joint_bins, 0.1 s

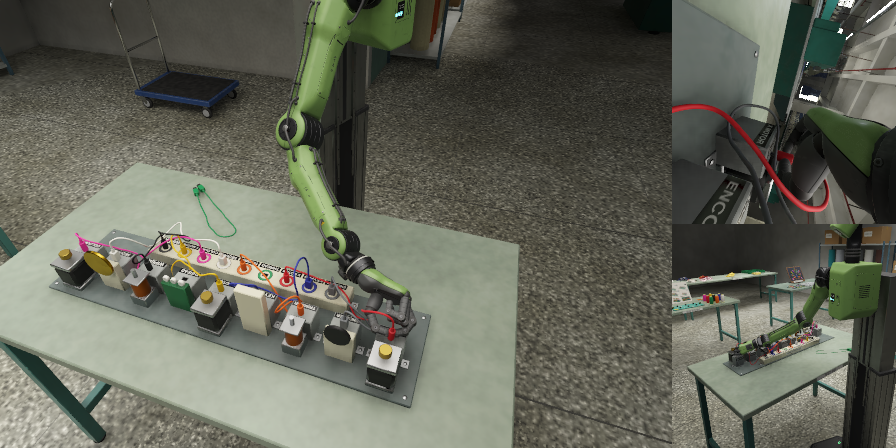R joints 1 36 55 14 -36, 517 -555 94, 58 -72 -37, 79 61 5, 1, tips 16 34 106, 19 57 108, 7 45 63, -10 43 56. Torso joints 850. Base. Camera 736 -976 796, -49 57 -66, 76 65 -1

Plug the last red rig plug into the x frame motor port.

130 127 123 131 127 0 129 133 125 130 124 124 128 128 128 128 128 128 128 128 128 128
